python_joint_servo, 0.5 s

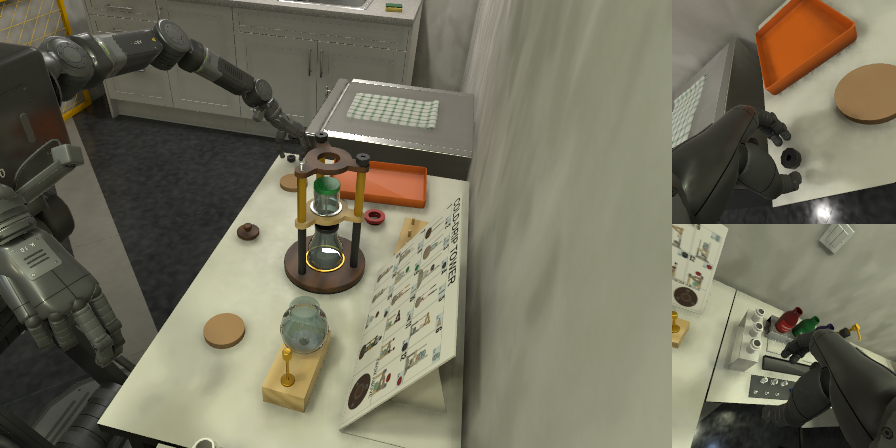R joints 83 62 -60 130 -115 106 -103, 398 -267 343, 0 0 -100, 94 -34 0, 69, tips 16 5 124, 21 90 125, 4 89 125, -10 40 66, -21 39 60. L joints 41 83 -87 50 165 -27 -68, 317 738 24, 0 0 -100, -98 -20 0, 44, tips 15 -17 124, 24 -76 125, 6 -76 126, -10 -40 66, -22 -39 60. Torso joints 378. Base. Camera 754 -564 803, -17 78 -61, 97 24 4
right.servo_j([1.449, 1.089, -1.043, 2.275, -2.011, 1.842, -1.797])
right.gripper.move(0.069)
right.move_thumb(0.016, 0.005, 0.124)
right.move_index(0.021, 0.090, 0.125)
right.move_middle(0.004, 0.089, 0.125)
right.move_ring(-0.010, 0.040, 0.066)
right.move_little(-0.021, 0.039, 0.060)
left.servo_j([0.710, 1.457, -1.524, 0.870, 2.876, -0.476, -1.194])
left.gripper.move(0.044)
left.move_thumb(0.015, -0.017, 0.124)
left.move_index(0.024, -0.076, 0.125)
left.move_middle(0.006, -0.076, 0.126)
left.move_ring(-0.010, -0.040, 0.066)
left.move_little(-0.022, -0.039, 0.060)
torso.move(0.378)
base.move(0.000, 0.000, 0.000)

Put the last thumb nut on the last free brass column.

right.move_thumb(0.015, 0.005, 0.124)
right.move_middle(0.004, 0.089, 0.126)
left.servo_j([0.626, 1.440, -1.438, 0.852, 2.879, -0.476, -1.209])
left.gripper.move(0.042)
left.move_thumb(0.015, -0.020, 0.124)
left.move_index(0.023, -0.075, 0.125)
left.move_middle(0.006, -0.075, 0.126)
left.move_little(-0.021, -0.039, 0.060)
